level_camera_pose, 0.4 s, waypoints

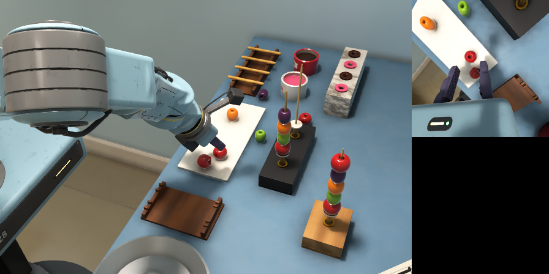R -10 658 692, 44 84 31, 55 1 -83, 40. Camera 740, -4 68 73, 100 5 0
R497665423544584531555501417040

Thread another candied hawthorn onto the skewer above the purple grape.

R495668424544584531556501417040
